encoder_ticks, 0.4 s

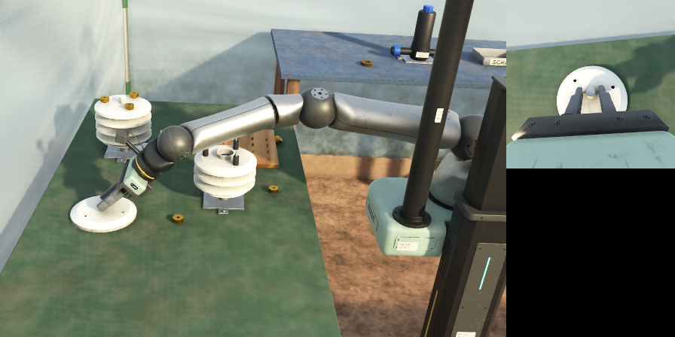R joints -75 83 72 47 -103 45 45, -45 863 36, 0 72 -70, 100 0 0, 30. Torso joints 495. Base. Camera -1235 608 774, 88 -6 -47, -3 -100 6
1194,2993,2873,2585,870,2556,2557,30,495,0,0,2048

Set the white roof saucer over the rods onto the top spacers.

1194,2993,2872,2586,870,2555,2558,0,495,0,0,2048
